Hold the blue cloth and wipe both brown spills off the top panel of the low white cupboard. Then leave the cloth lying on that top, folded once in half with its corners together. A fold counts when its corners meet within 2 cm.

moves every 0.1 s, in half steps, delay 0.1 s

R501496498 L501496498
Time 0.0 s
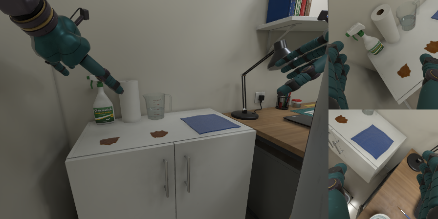C516 R613517406448562559557474578202t500381732i537616735m500616735r463616735e687356338 L430507403506557582585540466202t500620732i537383734m500383734r463383734e435355290

Li500497499r500497499
Li500483493r500483493
R501498498 Li500472487r500472487
Li500462478r500462478
Li500477485r500477485
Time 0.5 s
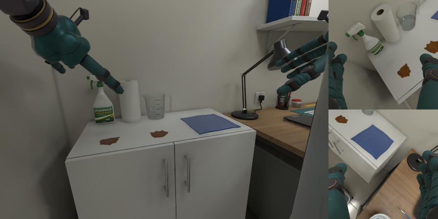C516 R613517406448562559557474578202t500381732i537616735m500616735r463616735e687356338 L430507403506557582585540466202t500620732i537356722m500383734r463356722e435355290

Li500480485r500480485
Li500489491r500489491
hold
Lt500499500m500501500
R499502497 L513502500500498500500t500494500m500506500
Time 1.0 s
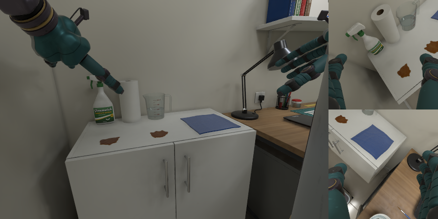C516 R613517406448562559557474578202t500381732i537616735m500616735r463616735e687356338 L430507403506557582585540466202t500619732i537337708m500383734r463337708e435355290

R494512498498502499500 L532512505503494499500t500488500m500512500
R492520499 L557522512503488499500t500489500m500512500
R487524500496504499500 L575530516501484498500t500490500m500511500
R487528500496506501500 L591534519501482498500t500493500m500511500
R485532499496506501500 L601536521503482499500t500494500m500511500
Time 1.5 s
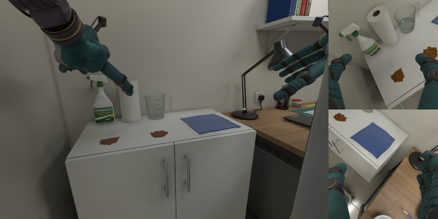C516 R611523406450564559559476577202t500381732i537616735m500616735r463616735e688361344 L445514407498555583589539476176t500605733i537338709m500400735r463338709e437359302

R483536500494504498500 L604538524503480499500t500494500m500511500
R482542502492506497500 L605536527501480498500t500493499m500511500
R480544503492506497500 L606534529501482498500t500492499m500511500
R481546506494508498500 L606530531501484498500t500492499m500511500e561552615
R483540507492508497500 L605528533499488496500t500492500m500512500e566544602
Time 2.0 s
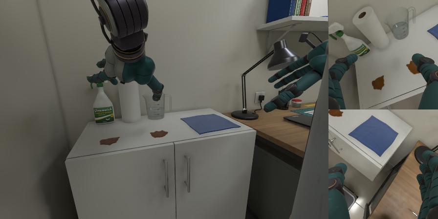C516 R606535408454567558563479575202t500381732i537616735m500616735r463616735e686372357 L472524414483554582592538494149t500595732i537338709m500417735r463338709e447373332

R485532505490508499500 L606522537498492495500t500492500m500512500e564536582
R490518505490510499500 L603520539496496494500t500491500m500512500
R493508502488512498500 L603516539495496496500t500490500m500512500
R494504500487514495500 L602514541496496494500t500490500m500512500
R493504502487514495500 L604514541496498494500t500490500m500512500
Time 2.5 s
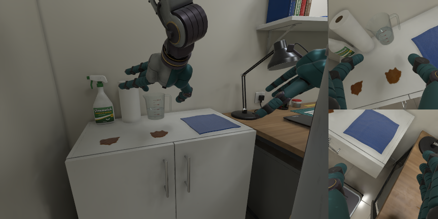C516 R604541409460573555571486569202t500381732i537616735m500616735r463616735e680374364 L500530425480557579594534499119t500583732i537338709m500435735r463338709e466381351

R492504504486514497500 L600514542496498494500t500490500m500512500
R495504502486514497500 L597514543496496494500t500490500m500512500
R495504502486514497500 L600518542496496494500t500490500m500512500
R494504504487514495500 L600522540496498494500t500489500m500512500
R494504504487514495500 L595524538490498492500t500488500m500512500
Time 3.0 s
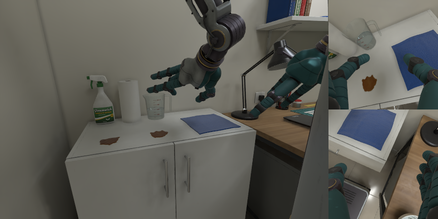C516 R603544410469581550580493560202t500381732i537616735m500616735r463616735e670370367 L527536436479561576595530502088t500569732i537338709m500453735r463338709e486389363

R494502504486514497500 L588526538479496486500t500488500m500512500
R494502504486512497500 L587526537471496481500t500488500m500511500e525502509
R494502504487512495500 L587526537468498478500t500488500m500505500e517502506
R495504507487514495500 L587528537466498475500t500488500m500504500
R495506507487514495500 L585534536466498475500t500488500
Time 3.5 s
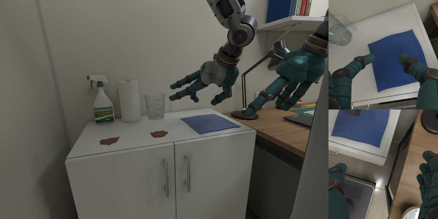C516 R602546412477587543587498550202t500381732i537616735m500616735r463616735e660365370 L551546446485581557599517502059t500552732i537338709m500465735r463338709e497391367

R495504507486514497500 L581532535469498479500t500488500
R495502507486514497500 L572530532473498480500t500487500e517546519
R497500503491510497500 L557524524479500482500t500497499m500506498e502554518
R496498501 L542520519486500486500t500490497i500502502m500518494r500502502e495554515
L524512511493500491500t500496500i500498498m500499500r500498498e495536509
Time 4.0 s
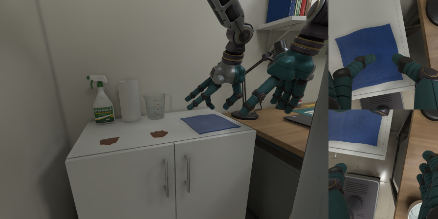C516 R602548414482591537591502541202t500381732i537616735m500616735r463616735e651362372 L570555453497594535600502503038t500539731i537338709m500473733r463338709e503402372

Lt500492499i500500499m500506499r500500499
L498496499501502496500t500499501i500496496m500489503r500496496
Li500495495r500495495
Lt500502501i500496496m500493502r500496496
Li500496496r500496496
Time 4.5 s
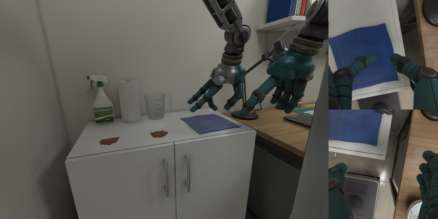C516 R602548414482591537591501541202t500381732i537616735m500616735r463616735e651362372 L571556454499594534600500503038t500534731i537341711m500468734r463341711e502403372

R501496498 Li500496496r500496496
L498496495i500496496r500496496
R499492496 L496494494i500496496r500496496
Li500496496r500496496
Li500491492r500496497
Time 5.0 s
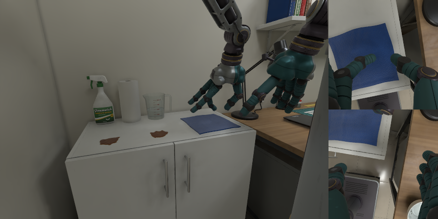C516 R602547414482591537591501541202t500381732i537616735m500616735r463616735e651362371 L571555454499594534600500502040t500535732i537345715m500467735r463345715e502403372

L499496497
hold
Lr500494494
Ri500507497r500507497 Li500494494r500494494
Ri500520491r500520491 Lr500494494
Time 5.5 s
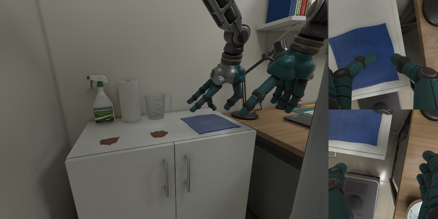C516 R602547414482591537591501541202t500381732i537617734m500616735r463617734e651362371 L571555454499594534600500502040t500535732i537340710m500467735r463343713e502403372

Ri500531484r500531484 Lr500496496
Ri500534481r500534481
Ri500528481r500528481 Li500494494r500496497
Ri500519486r500519486 Lr500496497
hold
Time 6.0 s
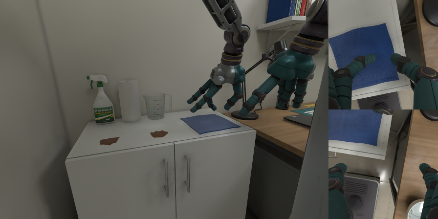C516 R602547414482591537591501541202t500380732i537660710m500616735r463660710e651362371 L571555454499594534600500502040t500535732i537340710m500467735r463343713e502403372

Lr500494494
Rt500502500m500498500 L499500497r500494494
R499494496t500508500m500492500 L504520495
R499490496t500512500m500488500 L510542491
R499490496t500511500m500489500 L512556491502500501500r500499499
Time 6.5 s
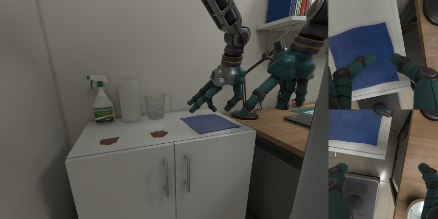C516 R602547413482591537591501541193t500388732i537665706m500609735r463665706e651361371 L572560453499594534600500502040t500535732i537340710m500467735r463336706e504406373

R499490496t500509499m500489499 L509556493
R500488494t500507500m500489500 L504546495
R500488494t500506500m500489500 L501534498
R499488496t500507500m500488500 L498518499
R499492496t500507500m500489500 L496512494
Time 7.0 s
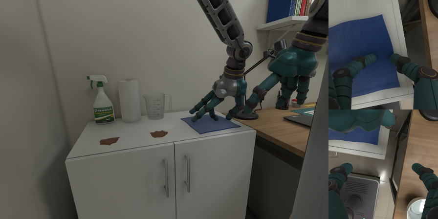C516 R602545412482591537591501541164t500399732i537665706m500591735r463665706e651359369 L574570453499594535600500502038t500534731i537340710m500467734r463336706e507413375

R501492498t500508500m500489500 L496508494t500502501
R501492496t500508500m500488500 L496506492
R499492496t500508499m500488500 Lt500502501
Rt500509499m500488500
Rt500509500m500488500 Lt500503501m500499501
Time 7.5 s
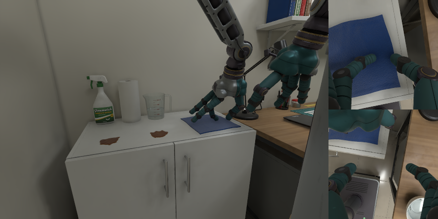C516 R602544412482591537591501541134t500411732i537665706m500574735r463665706e651358368 L574570453499594535600500502038t500535731i537340710m500468734r463336706e507412375

Rt500509500m500488500
Rt500510500m500488500
Rt500510500m500488500 Lt500502501i500496496m500500501
Rt500511500m500488500 Lt500496501m500504501
Rt500510500m500488500 L498504493m500505500
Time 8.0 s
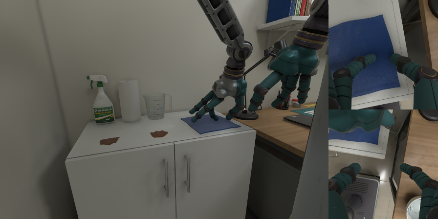C516 R602544412482591537591501541104t500424732i537665706m500556735r463665706e651358368 L574570453499594535600500502038t500535732i537341711m500468735r463336706e507412375

Rt500510500m500488500 Lm500505500
Rt500511500m500488500 L496504494t500494500m500506500
Rt500512500m500488500 L493502495t500494500m500505500
Rt500512500m500488500 Lt500494500m500505500
Rt500512500m500495500 Lt500494500m500505500
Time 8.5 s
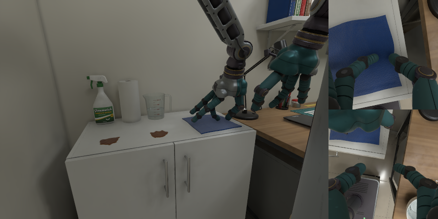C516 R602544412482591537591501541071t500439732i537665706m500538735r463665706e651358368 L574570452500594535600499502024t500528732i537341711m500476735r463336706e507412375

Rt500512500m500494500 Lt500494500m500505500
R501496498t500512500m500497500 Lt500494500m500505500
Rt500512500 Lt500493499m500505500
Rt500513500 Lt500493499m500505500
Rt500508500m500499500 Lt500494500m500505500
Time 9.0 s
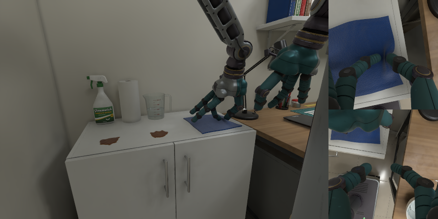C516 R603544412482591537591501541049t500456732i537665706m500533735r463665706e651358368 L574570452500594535600499502011t500521732i537341711m500483735r463336706e507412375

Rt500507498i500497502m500488497r500497502 Lt500494500m500505500
Rt500503500i500499500m500499500r500499500 Lt500495500m500505500
Rt500505499i500499501m500495499r500499501 Lt500494500m500505500
Rt500503500i500502498m500506501r500502498 L495504496t500494500m500506500
Lt500493499m500507499
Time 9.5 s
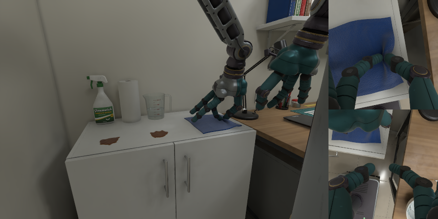C516 R603544412482591537591501541036t500464731i537664707m500528734r463664707e651358368 L574569452500594535600499502002t500517733i537341711m500487736r463336706e507412375

L493504495t500495498i500495495m500506498r500500501
Lt500484493i500498498m500522490r500506505
L494502498t500475488i500503502m500535481r500510508
L495502496t500470485i500507506m500542476r500510508
L495502496i500508506r500510508
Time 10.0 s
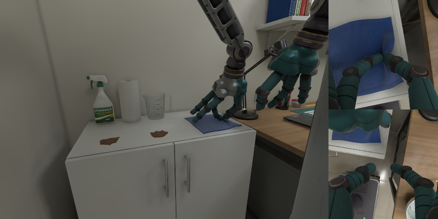C516 R603544412482591537591501541040t500464731i537664706m500532734r463664706e651358368 L574569452500594535600499502000t500516733i537348717m500488735r463344713e507412375

Li500507505r500510507
Li500506504r500511507
Li500507505r500511507
L495504496i500507504r500511507
Li500505503r500511506
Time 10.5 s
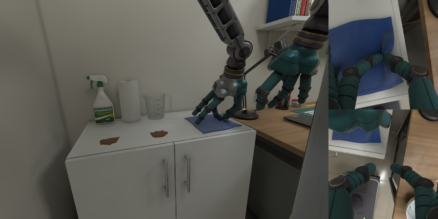C516 R603544412482591537591501541040t500464731i537664706m500532734r463664706e651358368 L574569452500594535600500502000t500516733i537360725m500488735r463360724e507412375

Li500501501r500511506
Li500504502r500511506
Li500504502r500510505
L495504496i500502501r500510505
L482504490i500503501r500510505
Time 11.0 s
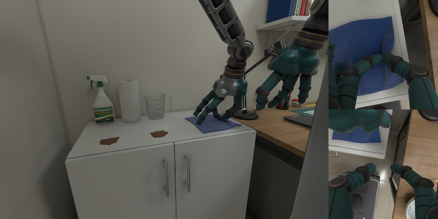C516 R603544412482591537591501541040t500464731i537664706m500532734r463664706e651358368 L574569452498594534600501502000t500516733i537364728m500488735r463367727e508412375

L467504480i500504502
L446502468i500504502
R497496497 L432502459499502496500i500505502
L422504456r500504502
L417504452499502496500
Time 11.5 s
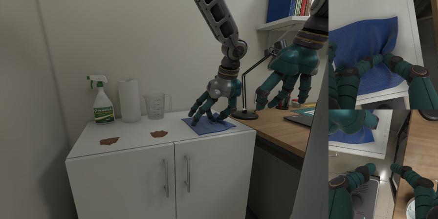C516 R602544412482591537591501541040t500464731i537664706m500532734r463664706e651358368 L560569445497594535600503501000t500516733i537371730m500488735r463373731e499406372

L414502448i500504502
L414504448499500496500i500505502
L414504450
L416504451498500495500
L413504452498502495500
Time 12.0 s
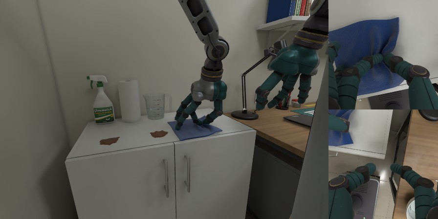C516 R602544412482591537591501541040t500464731i537664706m500532734r463664706e651358368 L539569433497594535600503499000t500516733i537376733m500488735r463373731e483399367

L410502455
L410502462
L408504467
L405502468
L404502470
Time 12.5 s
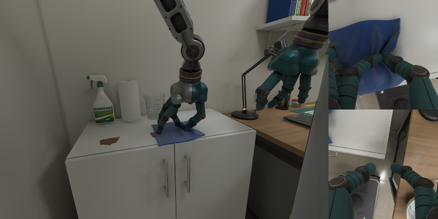C516 R602544412482591537591501541040t500464731i537664706m500532734r463664706e652358368 L516569425498594534600503498000t500516733i537376733m500488735r463375732e468395358

L406502473
L404504472
L404502472
L404502470
L403502470
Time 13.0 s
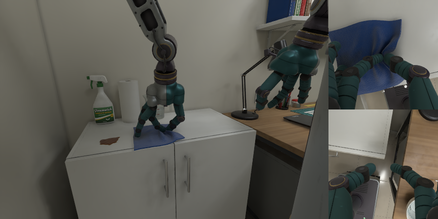C516 R602544412482591537591501541040t500464731i537664706m500532734r463664706e652358368 L492569419498594534600503498000t500516733i537376733m500488735r463376732e455391349

L404502470
L404502470
L406502471
L406502471
L404502470
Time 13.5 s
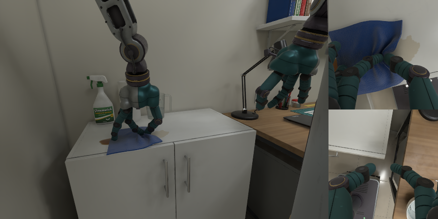C516 R602544412482591537591501541040t500464731i537664706m500532734r463664706e652358368 L468569412498594534600503498000t500516733i537376733m500488735r463376732e445388339

L406500471
L404502472
L407502475
L411502481
L424502499
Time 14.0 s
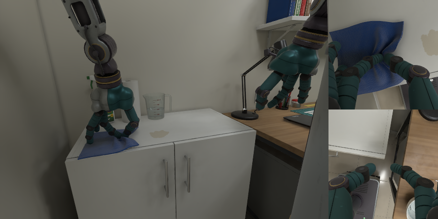C516 R602543412482591537591501541040t500464731i537664706m500532734r463664706e652358368 L445569407498594534600503498000t500516733i537376733m500488735r463376732e439386332

L445500517
L473502535
L498502546
L531500545
L560500540
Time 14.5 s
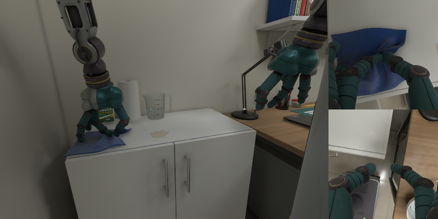C516 R602544412483591537591501541040t500464731i537664706m500532734r463664706e651358368 L440569416498594533600502499000t500516733i537376733m500488735r463371730e448386341

L582498533503502499500
L591500526
L594500523
L594500523
L594502523
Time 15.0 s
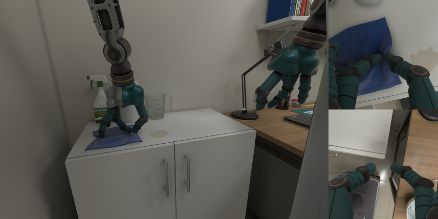C516 R602543412482591537591501541040t500464731i537664706m500532734r463664706e652358368 L462569423498594534600503499000t500516733i537376733m500488735r463371730e457386348

L592502522
L594502523
L596502523
L596502523
L594502521
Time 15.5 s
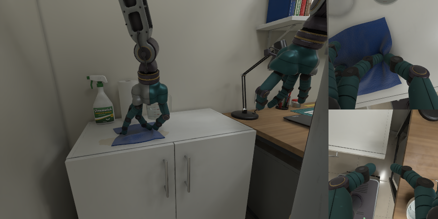C516 R602544412482591537591501541040t500464731i537664706m500532734r463664706e651358368 L486569430498594534600503499000t500516733i537376733m500488735r463371730e471386356

L594502521
L594502521
L594502523
L594502521
L594502523
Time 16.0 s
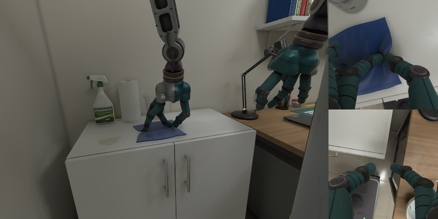C516 R602544412482591537591501541040t500464731i537664706m500532734r463664706e651358368 L510570436498594534600503499000t500516733i537376733m500488735r463371730e489387364

L594502521
L594502523
L594502523
L593502525
L593502525
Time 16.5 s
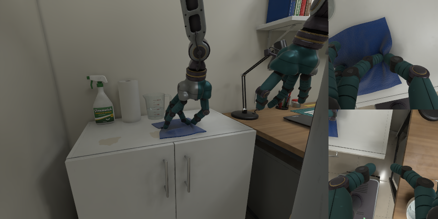C516 R603544412482591537591501541040t500464731i537664706m500532734r463664706e651358368 L536570442498594533600503499000t500516733i537376733m500488735r463371730e510388368

L593502525
L591500524
L592502526
L591502526
L589502525
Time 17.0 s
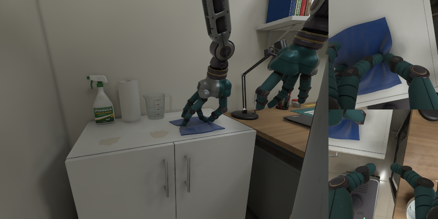C516 R602544412482591537591501541040t500464731i537664706m500532734r463664706e651358368 L558570448497594533600503499000t500516733i537376733m500488735r463371730e522394371

L581502522
L568502518
L553502512
L533502508
hold
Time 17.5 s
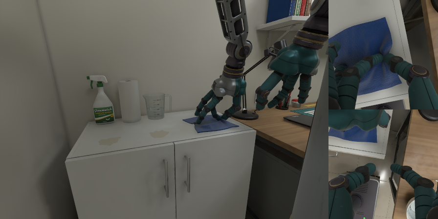C516 R603544412482591537591501541040t500464731i537664706m500532734r463664706e651358368 L574569452497594533600503499000t500516733i537376733m500488735r463372730e529400372

hold
hold
Lt500473487i500498499m500540479r500503501
L501500498t500487492i500486493m500523487r500490495
L501498498t500507497i500473485m500496496r500474484
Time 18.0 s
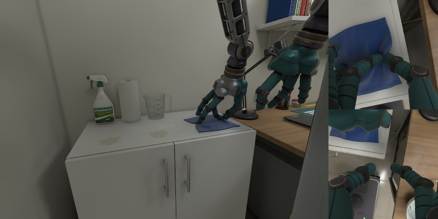C516 R603544412482591537591501541040t500464731i537664706m500532734r463664706e651358368 L574570453498594534600502499000t500516732i537369729m500488735r463367728e529400372

Lt500516499i500465477m500480499r500473483
R499496497 Lt500521500i500472480m500477500r500478485
L499496497m500480502r500486489
L499498497t500512501m500493501r500491492
Lt500503501
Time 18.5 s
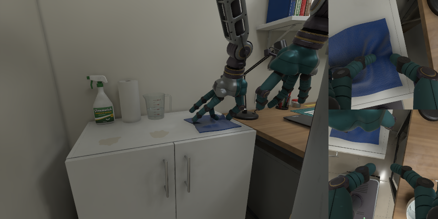C516 R603544412482591537591501541040t500464731i537664706m500532734r463664706e651358368 L574570453499594534600501499042t500536731i537336707m500466734r463338708e529399372

Lt500499500m500502500r500498498
Lt500493499i500506505m500508498r500503503
Lt500488497i500510508m500516495r500507506
Li500510508r500510508
Lt500493499i500510508m500507499r500510508
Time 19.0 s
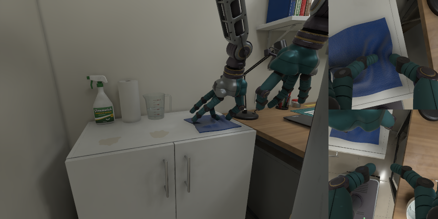C516 R603544412482591537591501541040t500464731i537664706m500532734r463664706e651358368 L574570453499594534600501499020t500527730i537344714m500479730r463343712e529400372

Lt500500501i500510507m500497502r500510508
Li500511507m500493504r500510507
R489498500500502500500 L499480497i500510506m500495502r500510507
R477502505 L499462497t500501501i500505503
R463506508500504500500 L493444502t500505501i500480486m500496501r500483487
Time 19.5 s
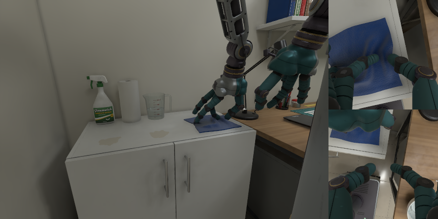C516 R600544413482591537592501540040t500464731i537664706m500532734r463664706e649359369 L574566453499594534600501499023t500527731i537358723m500475733r463357722e528397371

R454508509498506499500 L485438507498498499500t500509501i500478484m500492501r500481486
R454508511 L472450520498494499500t500508501i500482487r500482486
R472502507501502498500 L476476515i500493494r500492494
L490496505498498499500
hold
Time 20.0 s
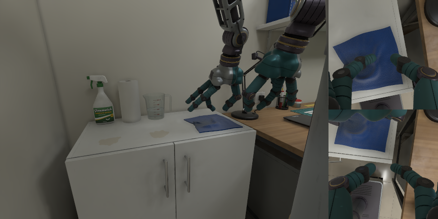C516 R592546415484592537593501537040t500464731i537664706m500532734r463664706e641360374 L570558456499594533600501501039t500535732i537336707m500468734r463336706e521393370

hold
hold
hold
R480502503500502500500 L481490510498496499500
R461506509500504500500 L466486524498490499500
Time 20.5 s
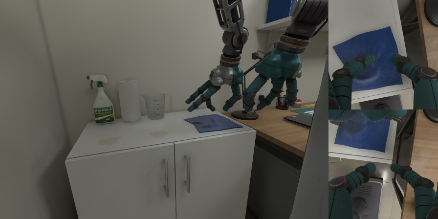C516 R591546415484592537593502537040t500464731i537664706m500532734r463664706e640361374 L569557457498594533600501503039t500535732i537336707m500468734r463336707e520393370

R442512515501506498500 L446486538497486497500
R429516520501508498500 L437490546495482496500
R419520520498510499500 L429490551495482496500
R415522523500510500500 L436490548495482496500
R422522521501508498500 L448490539499486497500
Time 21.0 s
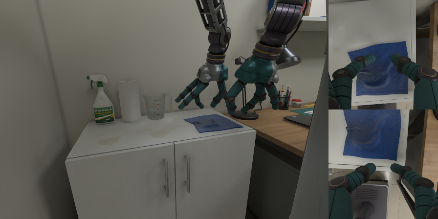C516 R571553422488592537596501528040t500464731i537664706m500532734r463664706e620366381 L552555471495596527598499520039t500535732i537336707m500468734r463336707e509401372

R432520518501508498500 L463492527500490500500
R447514513502506501500 L480494514502494501500
R461510507502504501500
R480504503
L501496496502500501500
